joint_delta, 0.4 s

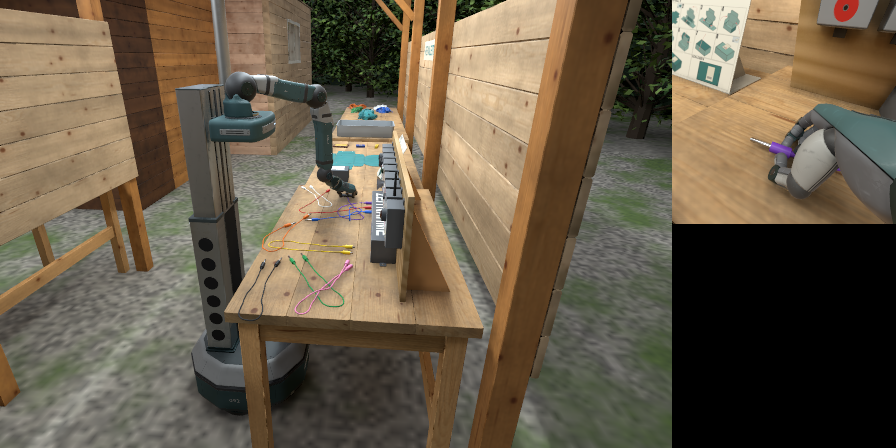R joints -43 92 87 -48 49, 444 402 836, -5 57 -82, 100 9 0, 2, tips 18 34 105, 19 58 107, 6 43 69. Torso joints 915. Base. Camera 552 -1512 1509, -8 92 -39, 100 9 1

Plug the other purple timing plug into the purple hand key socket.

R499477526497500498t500509496i501490496m500500496 B500500500
